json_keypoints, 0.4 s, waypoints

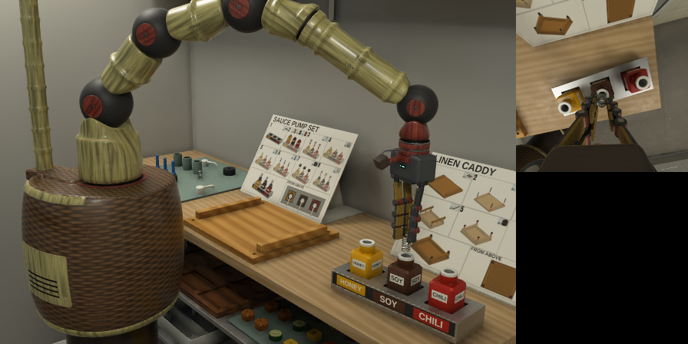R 239 -710 180, 0 0 -100, -48 -88 0, 17. Base. Camera -937 -1148 664, 78 56 -28, 58 -82 0
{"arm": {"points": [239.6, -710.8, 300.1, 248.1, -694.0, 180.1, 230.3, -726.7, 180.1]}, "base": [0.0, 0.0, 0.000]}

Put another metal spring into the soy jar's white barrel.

{"arm": {"points": [239.3, -711.0, 294.8, 246.7, -697.4, 174.8, 231.7, -725.2, 174.8]}}
